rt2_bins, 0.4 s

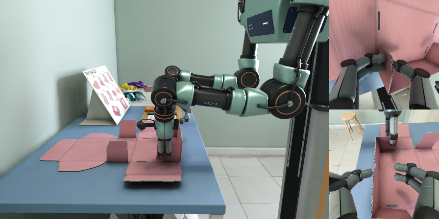R 409 -21 101, 0 76 -64, 100 1 1, 43, tips 0 -32 132, 12 28 130, -12 28 130. L 439 115 42, 0 -40 -92, 1 -92 40, 2, tips 0 12 130, 12 -6 130, -12 -8 130. Base. Camera 434 872 373, 1 -97 -24, -100 -1 0

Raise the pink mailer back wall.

0 114 126 125 128 128 128 183 128 129 128 128 128 128 128 127 128 128 128 128 128 128 128 255 128 128 128 128 128 128 128 128 128 128 128 128
